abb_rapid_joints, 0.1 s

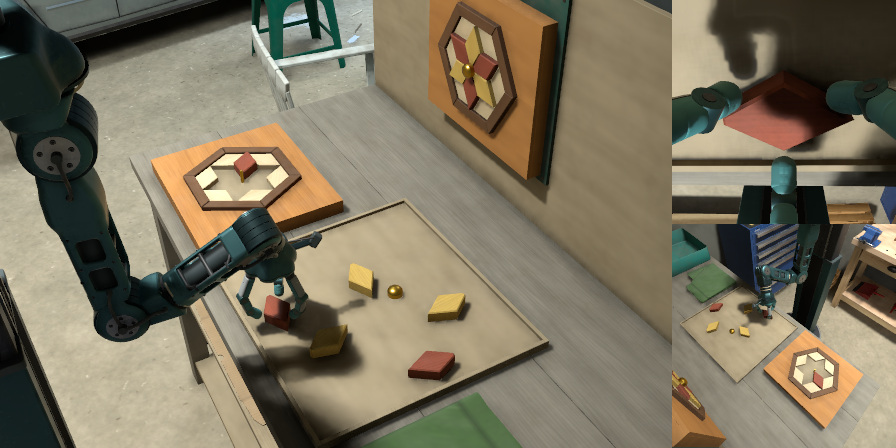R joints 13 -4 125 40 -104 122, 363 6 43, 0 0 -100, -48 -87 0, 61, tips 0 -38 152, 33 19 152, -34 19 152. Torso joints 695. Base. Camera 43 -1060 1098, 31 72 -62, 90 -43 -6
MoveAbsJ [12.7,-3.6,125.1,39.7,-104.4,122.5], vmax, fine, tool0;
g_MoveTo 60.6;
Set_thumb [0.0,-38.4,152.4];
Set_index [33.5,19.3,152.2];
Set_middle [-33.6,19.4,152.3];
Set_torso [695.4];
Set_base [0.0,0.0,0.0];

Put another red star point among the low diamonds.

MoveAbsJ [12.8,-4.2,123.8,39.4,-102.8,121.1], vmax, fine, tool0;
g_MoveTo 60.4;
Set_thumb [0.0,-38.2,152.4];
Set_index [33.4,18.9,152.1];
Set_middle [-34.0,19.1,152.3];
